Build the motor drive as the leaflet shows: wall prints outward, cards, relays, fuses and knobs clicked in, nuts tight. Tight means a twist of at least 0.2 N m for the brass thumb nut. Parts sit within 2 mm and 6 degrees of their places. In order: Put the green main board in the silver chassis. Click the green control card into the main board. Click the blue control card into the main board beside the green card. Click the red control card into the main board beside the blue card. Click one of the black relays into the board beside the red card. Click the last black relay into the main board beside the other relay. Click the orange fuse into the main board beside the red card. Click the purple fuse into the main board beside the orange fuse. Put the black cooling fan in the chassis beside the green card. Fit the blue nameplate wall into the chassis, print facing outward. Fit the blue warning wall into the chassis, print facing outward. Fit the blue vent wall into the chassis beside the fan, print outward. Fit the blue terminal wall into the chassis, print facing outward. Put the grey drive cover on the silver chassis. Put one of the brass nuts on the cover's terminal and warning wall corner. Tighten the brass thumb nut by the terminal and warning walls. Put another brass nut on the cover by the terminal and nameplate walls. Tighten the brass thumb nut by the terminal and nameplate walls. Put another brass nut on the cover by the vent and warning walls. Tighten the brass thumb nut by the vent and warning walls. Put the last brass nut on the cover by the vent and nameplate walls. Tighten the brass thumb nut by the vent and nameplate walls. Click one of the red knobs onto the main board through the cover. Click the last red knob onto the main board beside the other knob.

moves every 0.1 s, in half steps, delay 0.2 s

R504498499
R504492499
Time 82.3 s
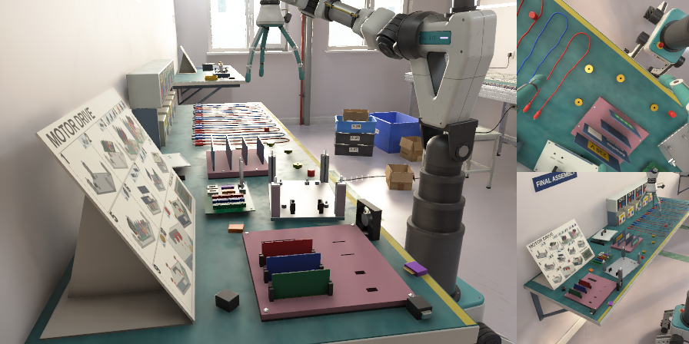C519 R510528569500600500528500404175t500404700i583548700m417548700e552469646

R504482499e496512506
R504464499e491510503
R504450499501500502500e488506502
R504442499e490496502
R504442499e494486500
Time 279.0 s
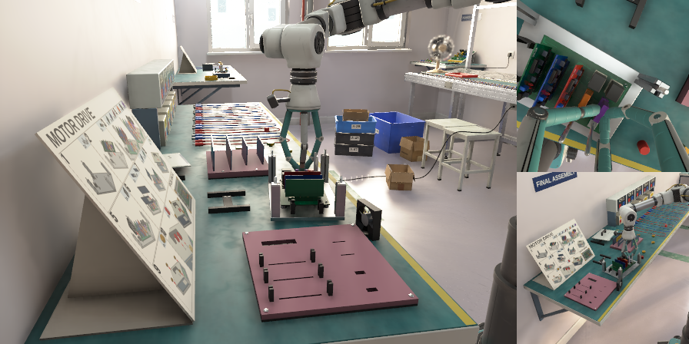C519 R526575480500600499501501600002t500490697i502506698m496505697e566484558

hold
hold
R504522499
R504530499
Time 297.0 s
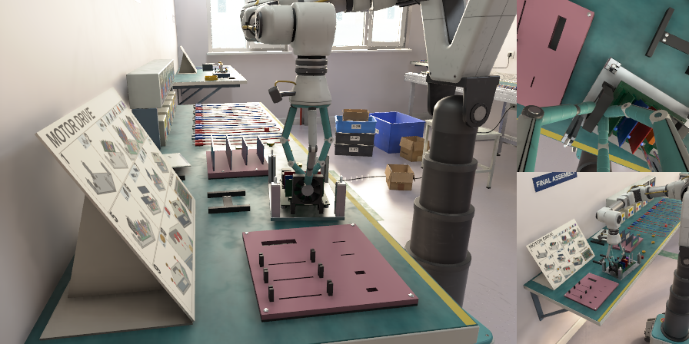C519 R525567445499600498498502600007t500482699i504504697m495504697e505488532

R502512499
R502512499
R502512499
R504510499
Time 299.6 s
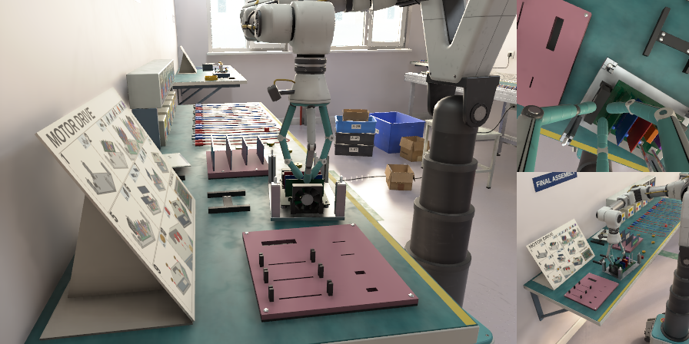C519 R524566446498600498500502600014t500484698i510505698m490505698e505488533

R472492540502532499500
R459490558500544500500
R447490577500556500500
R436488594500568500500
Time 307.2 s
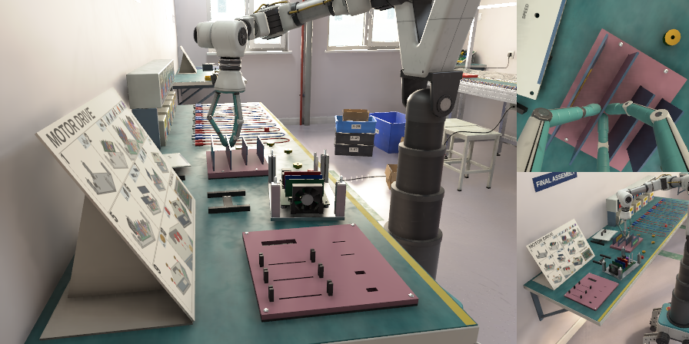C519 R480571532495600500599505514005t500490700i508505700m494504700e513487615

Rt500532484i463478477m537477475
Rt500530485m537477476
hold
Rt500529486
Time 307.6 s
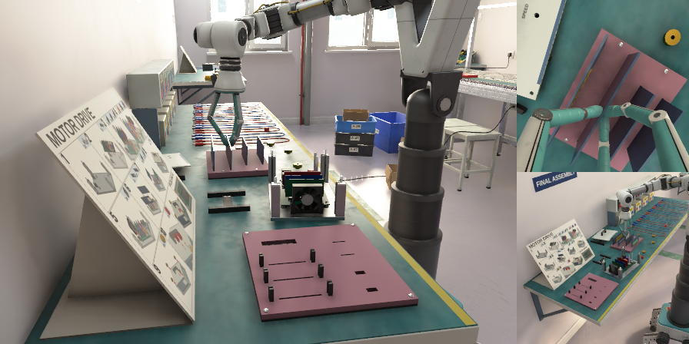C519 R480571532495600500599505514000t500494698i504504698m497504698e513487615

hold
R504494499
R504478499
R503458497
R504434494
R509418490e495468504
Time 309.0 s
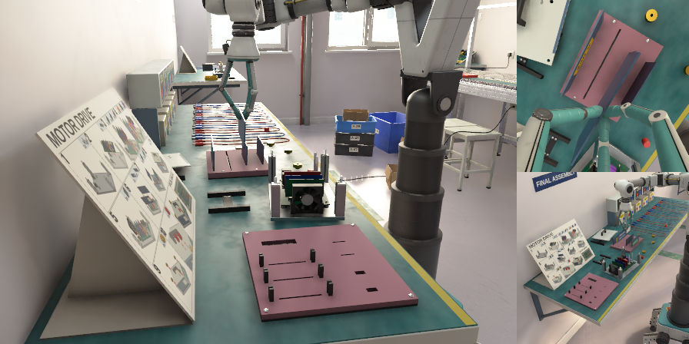C519 R491549519497600500599503511000t500494698i504504698m497504698e508480607

R581480408500506496500
R594478395501506497500
R602476384501506497500e472502378
R606476382500506496500e478498372
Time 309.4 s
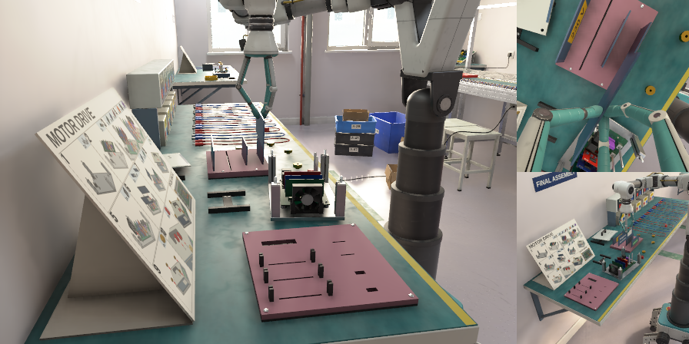C519 R504546504499600500600501508000t500494698i504504698m497504698e503481595

R598478389499508496500
R589480401499506496500
R574484417499506498500
R562488432499504498500
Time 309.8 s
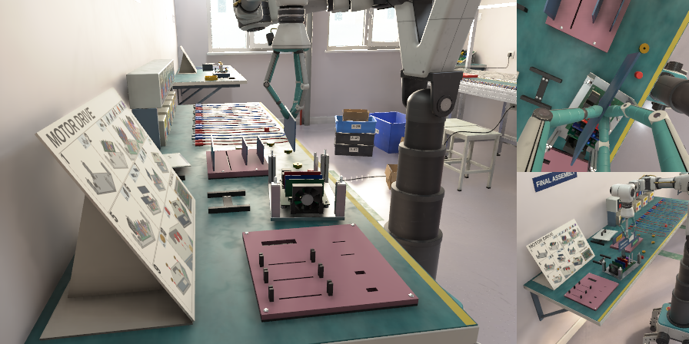C519 R521543484500600500600500504000t500494698i504504698m497504698e499481572

R555492441499504498500
R552498445
R550508445499504498500
R547520449
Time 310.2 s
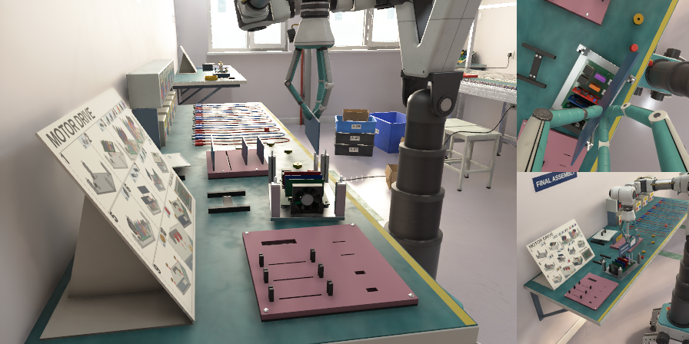C519 R532541473502600500600498501000t500494698i504504698m497504698e499481556

R533530462
R520536478
R510526492
hold
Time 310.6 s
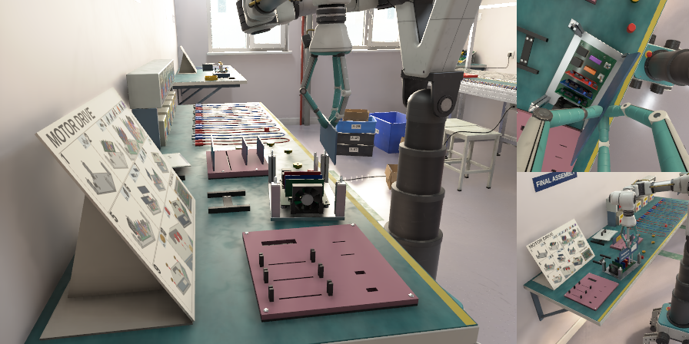C519 R539545465502600500600498500000t500494698i504504698m497504698e501483545

R502502499
hold
hold
R511498500
R520500501497502503500
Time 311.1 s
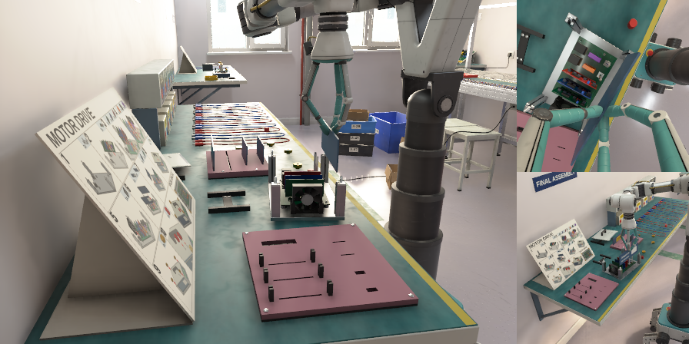C519 R539548464502600500600498500000t500494698i504504698m497504698e502485545

R520506501
R513510501494500502500
R505514502496500500500
R503514503496500500500
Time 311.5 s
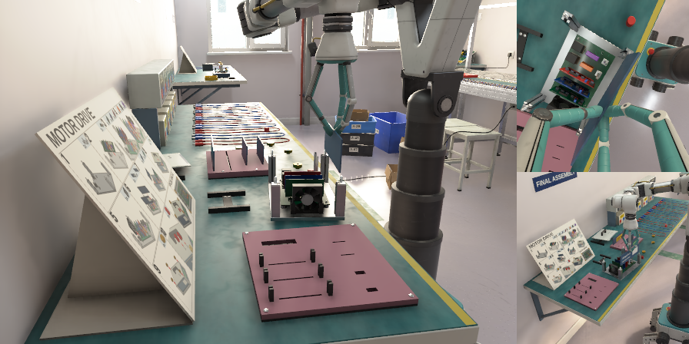C519 R541548464501600498600499499000t500494698i504504698m497504698e502486545

R503512501496500500500
R504508499
R504506499496500501500
R502504499
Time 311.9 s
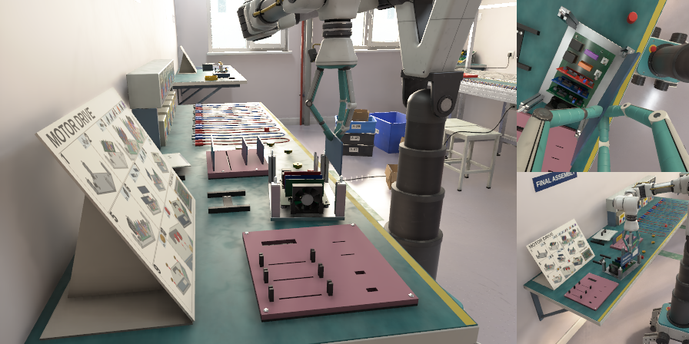C519 R542551465501600495600499499000t500494698i504504698m497504698e502488547

R502504499498500501500
R502504499
R503506501
R503506503
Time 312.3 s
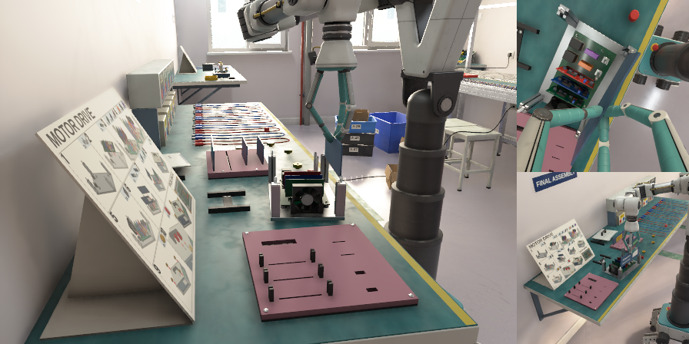C519 R542552465501600494600499499000t500494698i504504698m497504698e502488548

R503506503
R503506501502500499500
R504508499
R503510497504500500500
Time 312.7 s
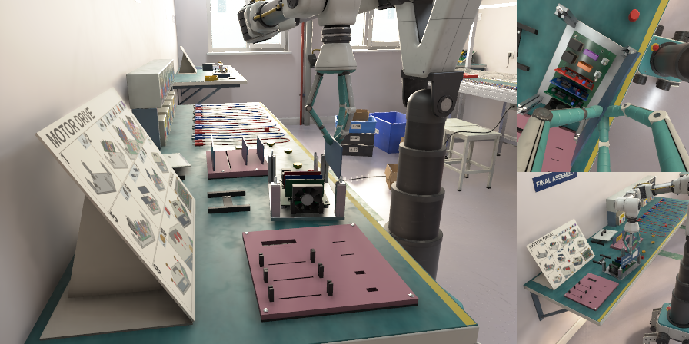C519 R542553465501600494600499499000t500494698i504504698m497504698e502489549

R504512492509500501500
R502512489511500500500
R503510490
hold
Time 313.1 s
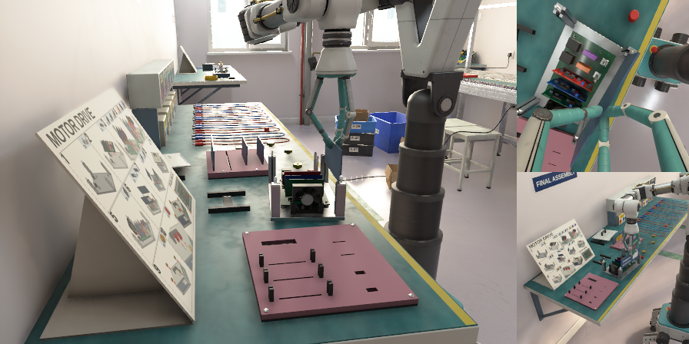C519 R542556465501600497600499499000t500494698i504504698m497504698e502490547

hold
hold
hold
R501514497
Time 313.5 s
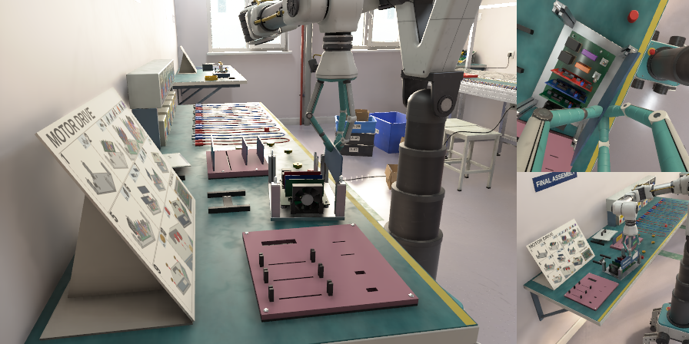C519 R542557464501600499600499499000t500494698i504504698m497504698e503490545

R501532497
R501552497
R501560497
R502556499501500502500
R504540499
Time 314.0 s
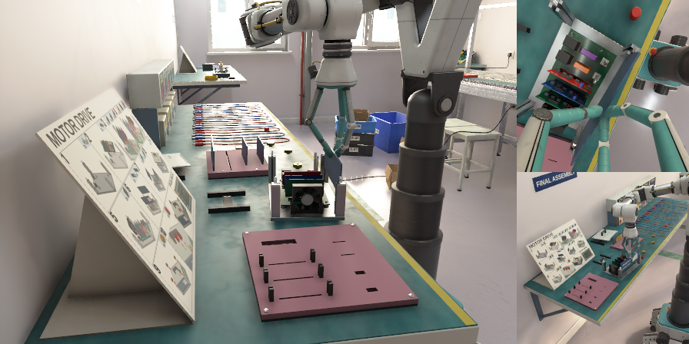C519 R542561464501600499600499499000t500494698i504504698m497504698e504493545

R504522499
hold
hold
R502500499t500522490i473483485m528482484
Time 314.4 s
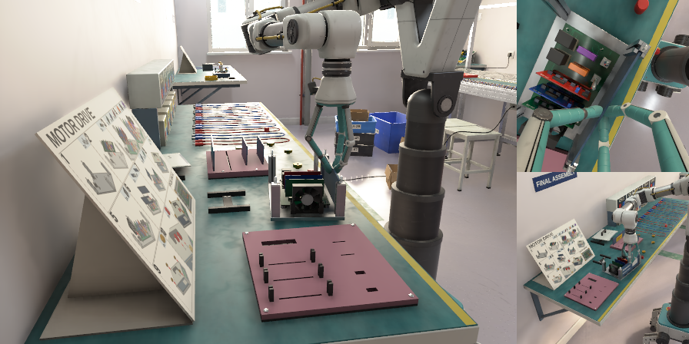C519 R542570464501600500600499500000t500494698i504504698m497504698e505496545

R502498499t500508497i490494496m510494496
R504498499t500499500i501500500m499500500
R504498499t500499500i501501500m499501500
Rt500499500i501501500m499501500
R504498499t500499500i501501500m499501500
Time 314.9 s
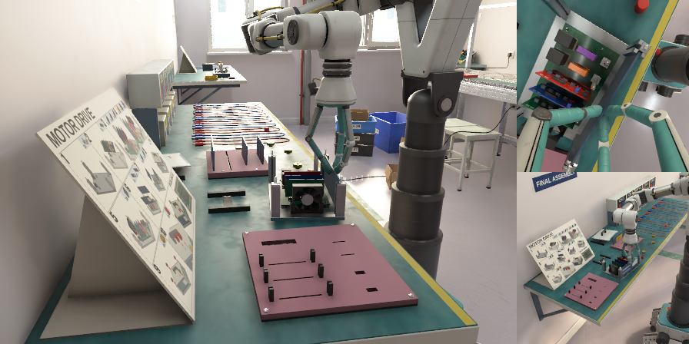C519 R542570464501600499600499500000t500493698i505504698m496504699e505496545

Rt500494500i505502500m494503500
R504496499t500492501i506502501m493503500
Rt500493501i506502501m493502500
Rt500498501i504501501
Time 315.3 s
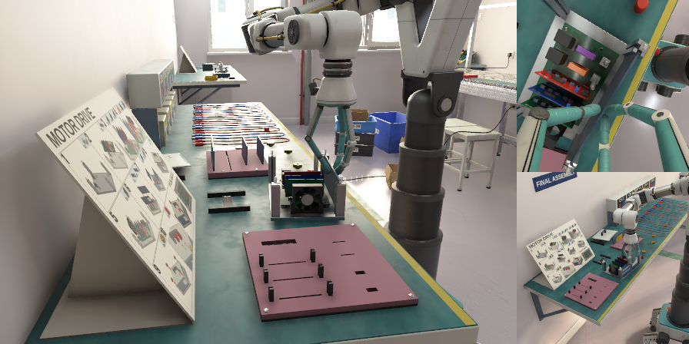C519 R542569464501600500600499499010t500488698i508506698m492507699e505496545

Rm498500500
hold
hold
R502482499t500498500i503501500m498501500
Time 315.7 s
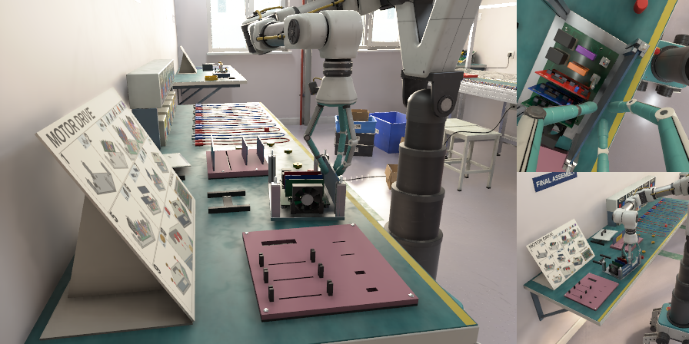C519 R542569464501600500600499499019t500484700i513508699m486508699e505496545

R500466500
R495450504i502501500
R489448510
R476454522500498500500
R467468531
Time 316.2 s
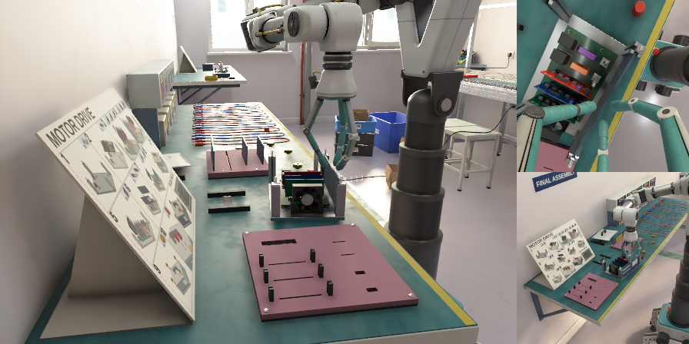C519 R542565464501600500600499499023t500482700i516509699m485509699e504494545

R461480538501498502500
R456488542501496502500
R451492546
R443494553501496502500
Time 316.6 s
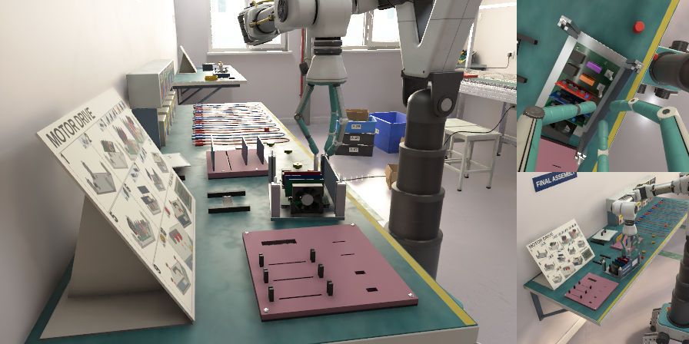C519 R536559469501600499600499500023t500482700i516509699m485509699e502490551

R429494567501496502500
R415494580501494502500
R402496592501494502500
R395496598501494502500
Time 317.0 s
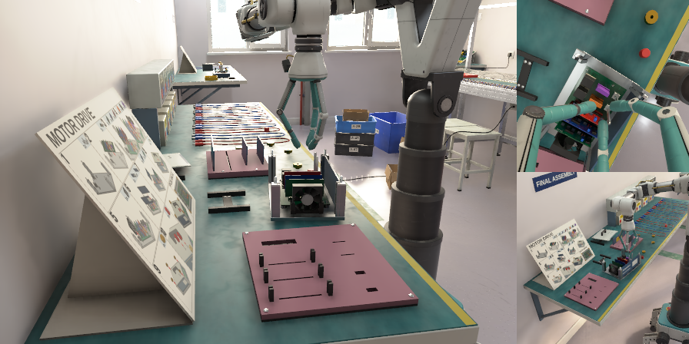C519 R526558478500600499600500503023t500482700i516509699m484509699e500488563

R392494600501494504500
R392492600501494504500
R392492600501494504500
R395494596501494504500
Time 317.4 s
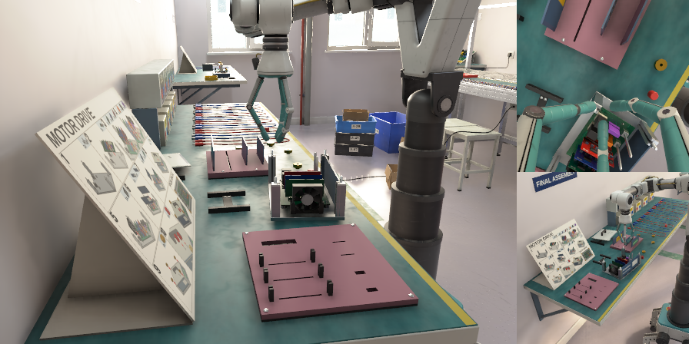C519 R508557495499600499600501506023t500482700i516509699m484509699e501485584

R405494588501494502500
R418496577501494502500
R432496563e519486551
R441498554501496504500e515484541
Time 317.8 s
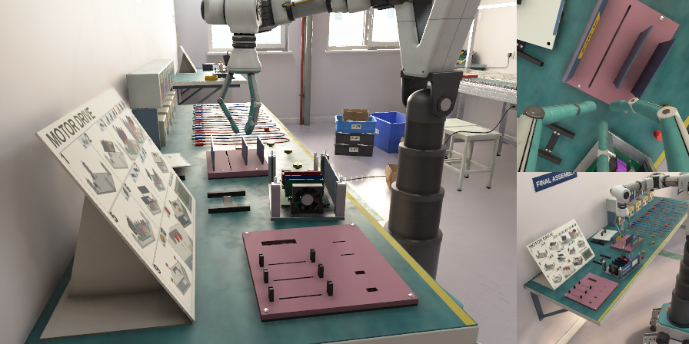C519 R489556512498600500599502510023t500482700i516509699m484509699e505482600

R448502549
R449508547
R453518545501498502500
R459528539
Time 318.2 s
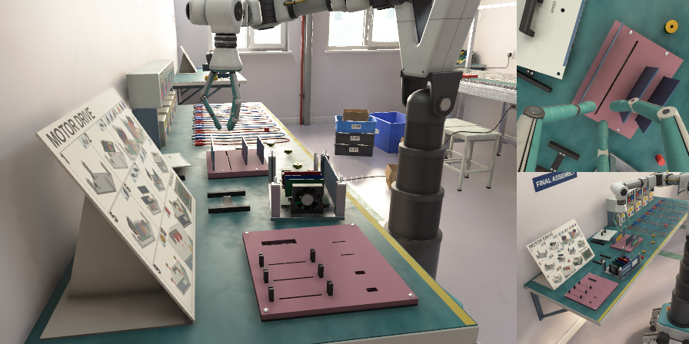C519 R477556523497600500599503513023t500482700i516509699m484509699e507480607

R472534527
R486536514
R497524503
R502512499
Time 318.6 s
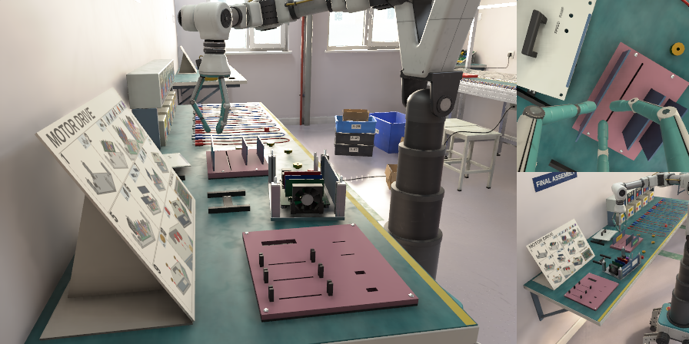C519 R470561530496600500599504514023t500482700i516509699m484509699e509481610

hold
hold
hold
R501510497500498500500
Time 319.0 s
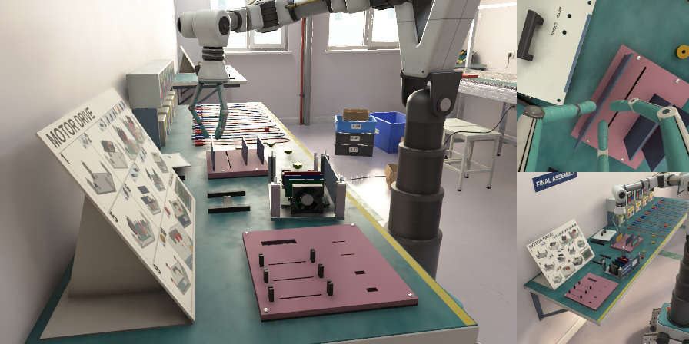C519 R469564531496600500599504514023t500482700i516509699m484509699e510482611

R502524499
R502534499
R502532499
R504520499
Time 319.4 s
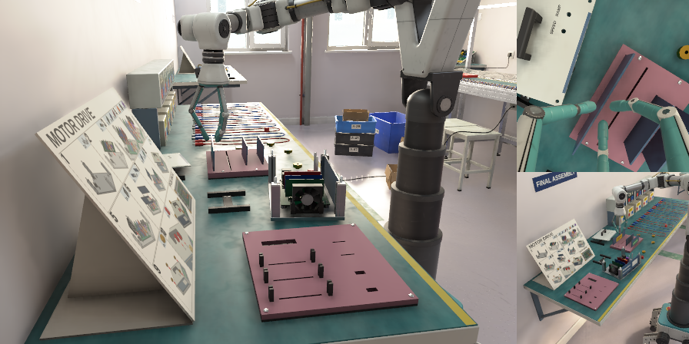C519 R469567531496600500599504515023t500482700i516509699m484509699e510483610

R504508499
hold
hold
hold
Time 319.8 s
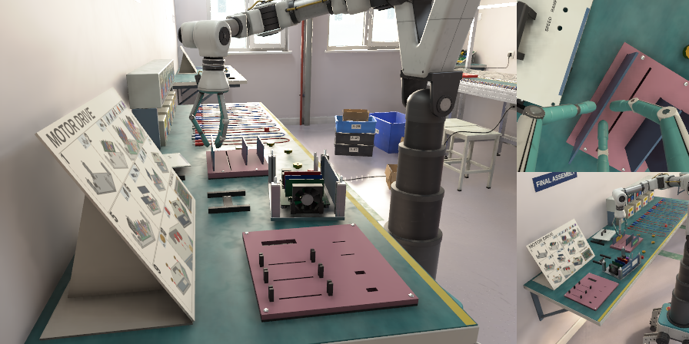C519 R469571531496600500599504515023t500482700i516509699m484509699e510485610

R499498498t500505500i496498500m504498500
R497498499
R497498497t500505500i496498500m504498500
Rt500505500i496498500m504497500
Rt500505500i496498500m504497500
Rt500505500i496498500
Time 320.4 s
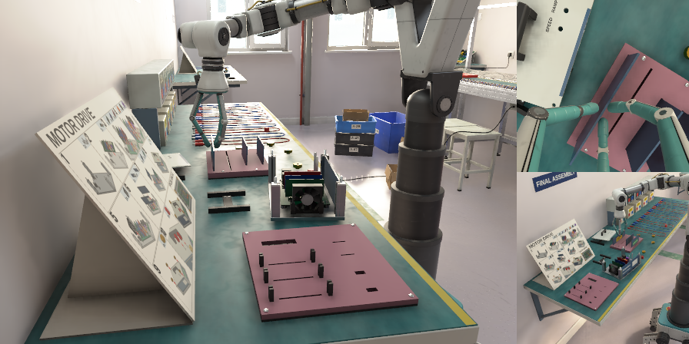C519 R468571531496600500599504514015t500487700i512507699m488507699e510485610

Rt500505500i496498500m504498500
Rt500500499i496497500m500499500
Ri496497500
Rt500499500i495496500m499500500
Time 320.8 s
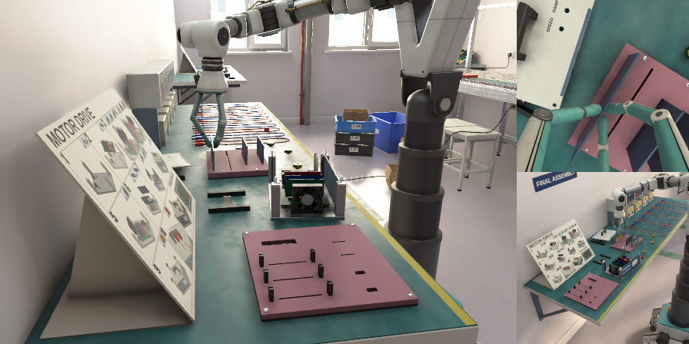C519 R468571530496600500599504515006t500492700i508505700m492505700e510485609

Rt500507498i493495497m508496497
R502494499t500520492i479487488m523487489
R504480499t500531485i467480478m535480479
R504460499t500532484i463477475m537478477
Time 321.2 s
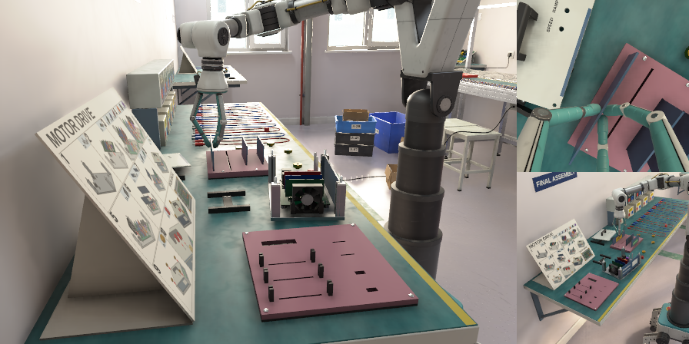C519 R468571530496600500599504515003t500490700i504503700m492504699e510485609

R506440498499498503500i464477476
R506428493500494500500t500530486i464478476
R513432483500478500500
R521444469502462499500
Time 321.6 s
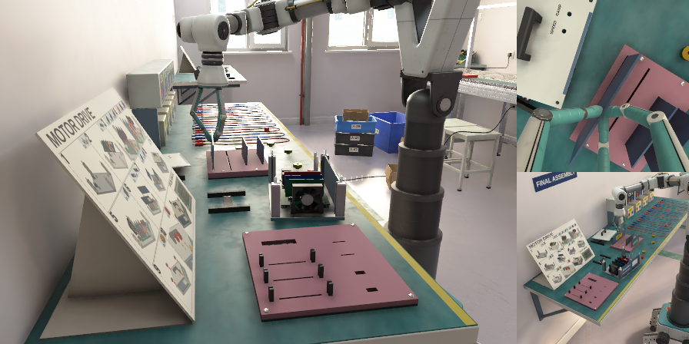C519 R468566530496600500599504515000t500494698i503504699m496504698e510483610

R529460457503450501500
R532470454504444500500
R533476452504438500500
R538480446504430499500
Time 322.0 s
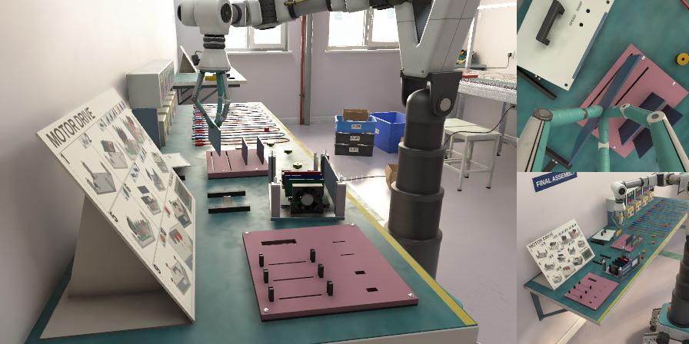C519 R471556526496600499594504533000t500494698i503504699m496504698e508479609

R545480432504414499500e481486460
R553476419504398500500
R562472407504384500500
R568472400504374500500
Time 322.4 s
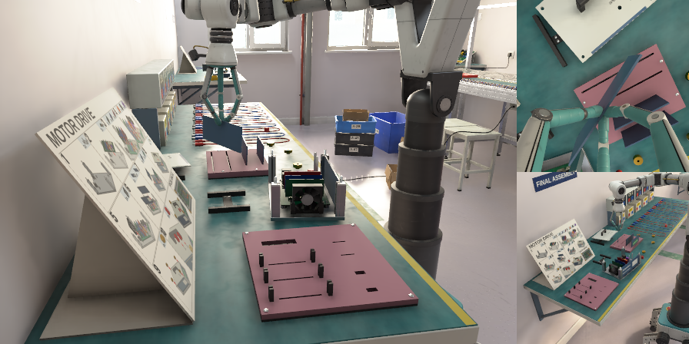C519 R477553517496600500573503568000t500494698i503504699m496504698e505478602

R569470398504368500500
R568470396504366500500
R568470396504366500500
R569472398504370500500
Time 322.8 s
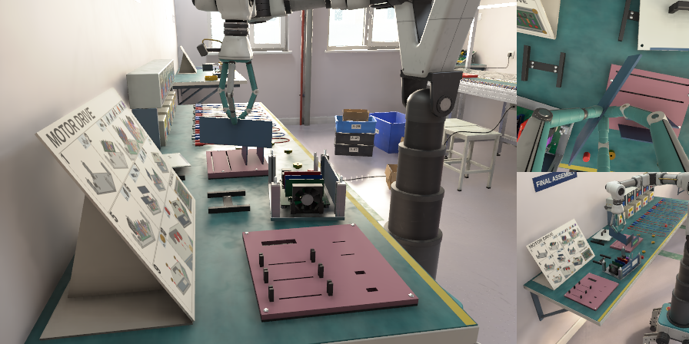C519 R487549501496600500509501600000t500494698i503504699m496504698e500475589

R564474406504380499500
R557476417504392499500
R547480431502410499500
R541484442503424501500
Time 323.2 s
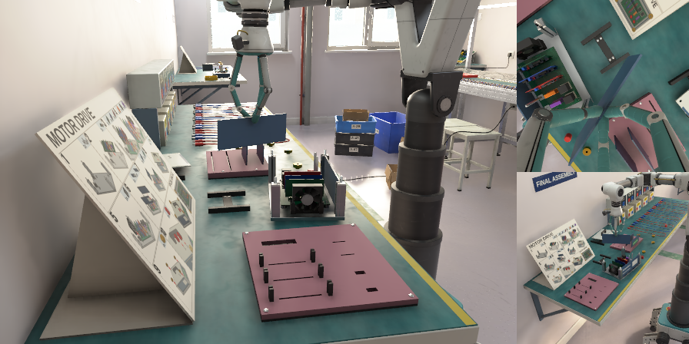C519 R499544483497600500436498577000t500494698i503504699m496504698e498472572

R535490451501434502500
R533496452502436499500
R531506452502438499500
R530518455502444499500
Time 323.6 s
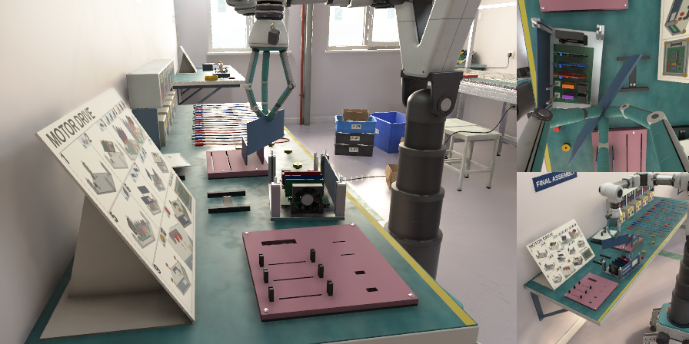C519 R506541472497600500407497537000t500494698i503504699m496504698e498471560

R524528468500460500500
R515534482500476500500
R506524493
R503512497
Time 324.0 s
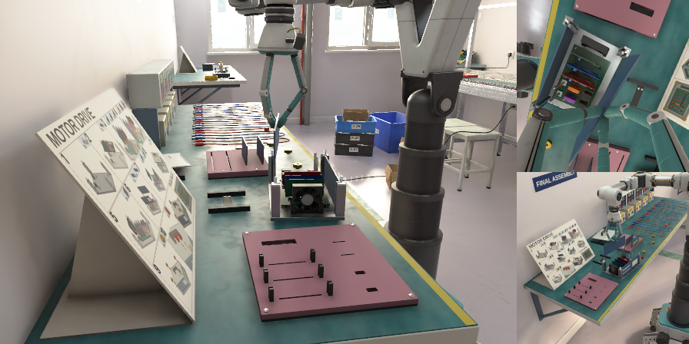C519 R511544465497600500400497504000t500494698i503504699m496504698e498472553

hold
hold
hold
R491498499500498500500
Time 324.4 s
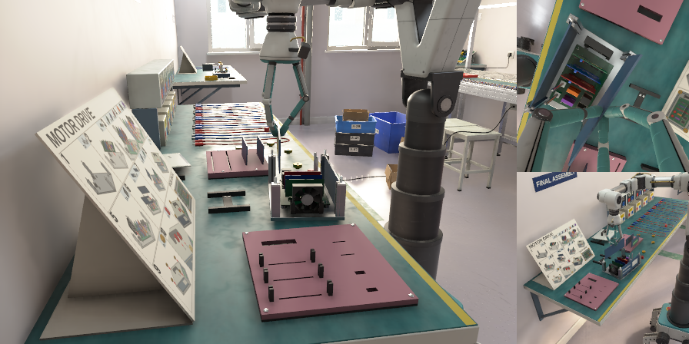C519 R511548464497600500400497500000t500494698i503504699m496504698e499473552

R482498496502494499500
R483502495
R492508495504498499500
R500514494506500500500
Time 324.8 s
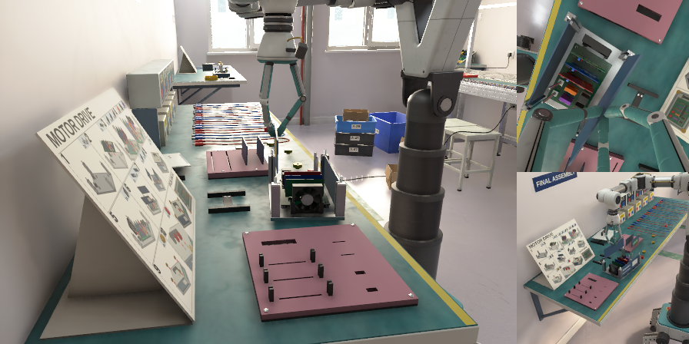C519 R509548464498600500400498498000t500494698i503504699m496504698e499473552

R502514495
R502510495504500500500
R502508499504500500500
R502506499
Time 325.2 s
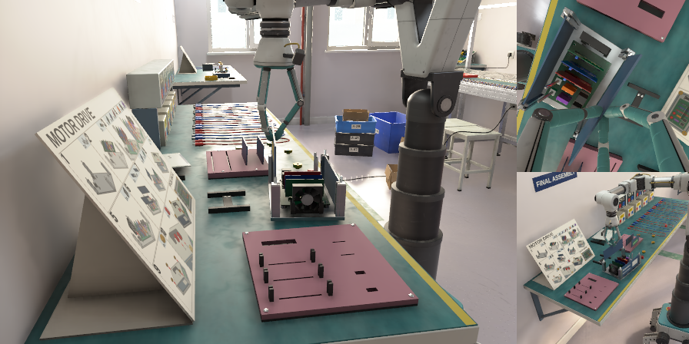C519 R508550463498600503400498497000t500494698i503504699m496504698e499474549

R504504499
R503504497
R503504497
R503506497
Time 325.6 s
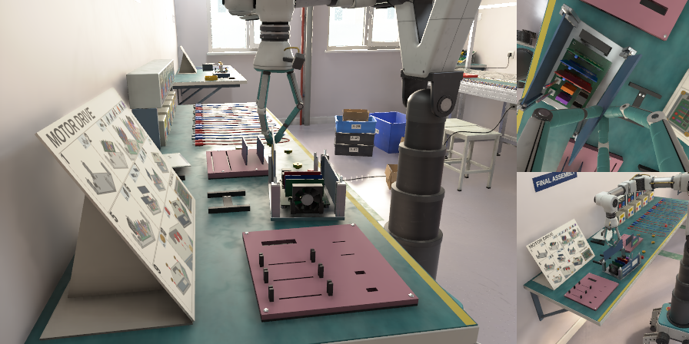C519 R508551463498600505400498497000t500494698i503504699m496504698e499475548

R502506495
R502506495
R503506497
R504508499498500501500
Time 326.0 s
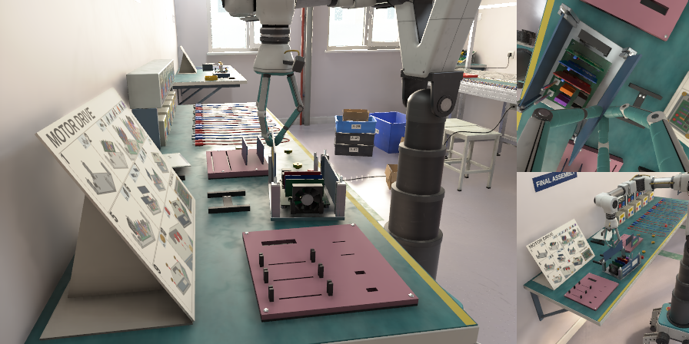C519 R508553463498600505400498497000t500494698i503504699m496504698e500475548

R503510501496500500500
R502512506492500501500
R503512509491500499500
R503508508492500501500
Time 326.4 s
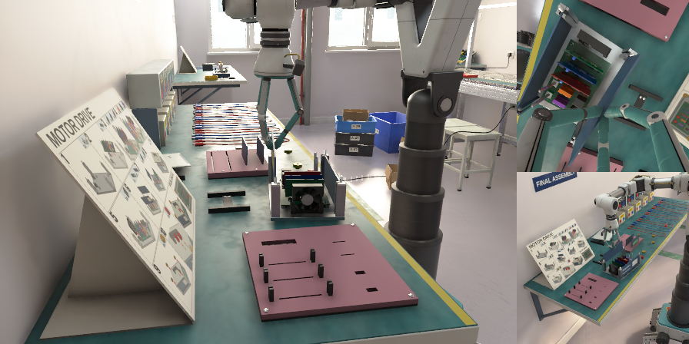C519 R508555463498600503400498497000t500494698i502504699m496504698e500476548

hold
hold
hold
R502514499
